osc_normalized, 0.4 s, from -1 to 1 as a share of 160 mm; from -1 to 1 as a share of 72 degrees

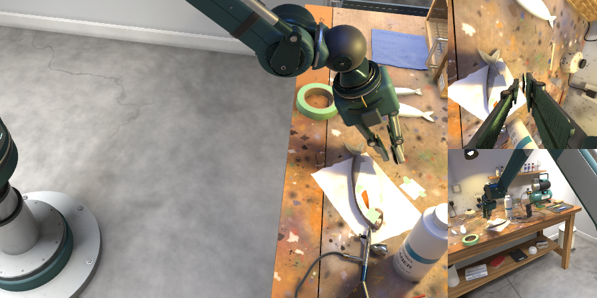R 1157 5 946, 52 1 -86, 85 14 51, 18. Camera 903 -684 1742, -10 61 -78, 98 17 0

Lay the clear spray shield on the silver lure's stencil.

[-0.110, -0.186, -0.056, -0.006, 0.198, 0.004, 0.82]
